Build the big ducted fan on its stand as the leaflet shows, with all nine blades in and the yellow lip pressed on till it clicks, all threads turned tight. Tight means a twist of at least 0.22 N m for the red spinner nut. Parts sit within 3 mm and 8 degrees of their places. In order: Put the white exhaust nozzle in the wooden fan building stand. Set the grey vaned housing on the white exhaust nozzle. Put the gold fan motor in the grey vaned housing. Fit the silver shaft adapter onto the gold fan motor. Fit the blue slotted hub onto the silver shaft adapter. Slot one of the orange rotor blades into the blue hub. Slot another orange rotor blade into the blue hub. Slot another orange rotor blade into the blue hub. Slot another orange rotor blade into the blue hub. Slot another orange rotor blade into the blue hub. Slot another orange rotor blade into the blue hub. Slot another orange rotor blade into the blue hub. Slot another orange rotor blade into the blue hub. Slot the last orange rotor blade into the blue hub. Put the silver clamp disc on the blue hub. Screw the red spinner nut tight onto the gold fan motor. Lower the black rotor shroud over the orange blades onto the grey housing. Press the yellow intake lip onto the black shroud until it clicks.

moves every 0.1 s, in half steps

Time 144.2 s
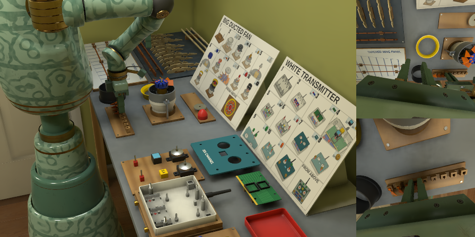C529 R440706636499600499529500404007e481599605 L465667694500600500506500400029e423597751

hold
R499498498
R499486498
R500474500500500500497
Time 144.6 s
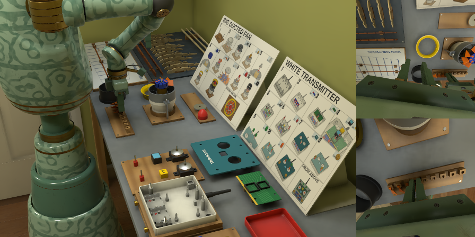C529 R440704636499600499529500404005e481598605 L465667694500600500506500400029e423597751

R503466501
R507462501
R519452502500498500507
R529440504500496500500
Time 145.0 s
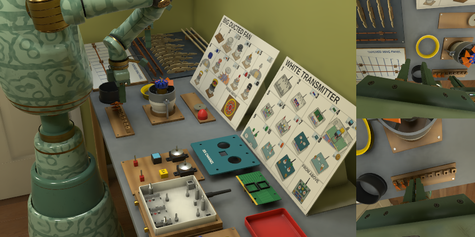C529 R443695637499600500530500405005e482590603 L465667694500600500506500400029e423597751

R543430506500494500500
R553422508500492500500
R562422508500492500500
R566426508498492501500
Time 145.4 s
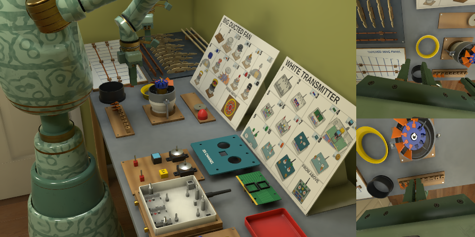C529 R455678638499600500536500407005e483574595 L464667694500600500506499400029e423597751

R568450507498492501500
R566474508500492500500
R568494507500492500500
R565504506500492500500
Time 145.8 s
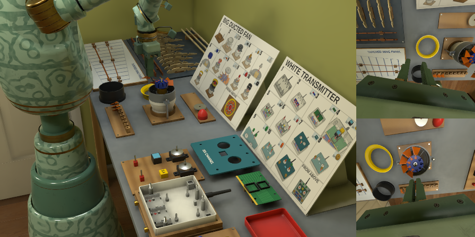C529 R470674640499600499541500409005e483569588 L464667694500600500506500400029e423597751

R545516505
R521520501499498498500
R506514499499498498500
Re504508494
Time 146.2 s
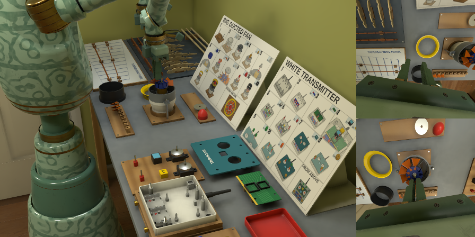C529 R474677640499600499543499410005e484572588 L464667694500600500506500400029e423597751

R500500500
hold
hold
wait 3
R499502498
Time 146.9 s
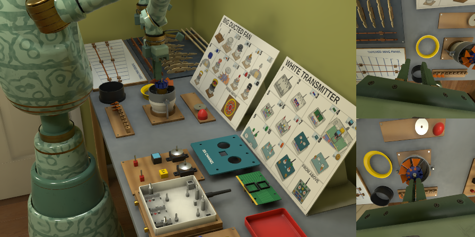C529 R474677641499600499543499410005e484573587 L465667694500600500506500400029e423597751

R500506500
R500508500
R500508500e505516493
R499508498e506520490
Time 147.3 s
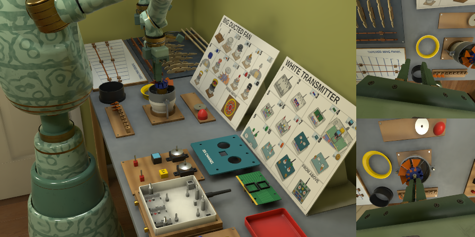C529 R474678641499600499543499410005e485575587 L464667694500600500506500400029e423597751

R499500498e500500500
R500498500
hold
hold
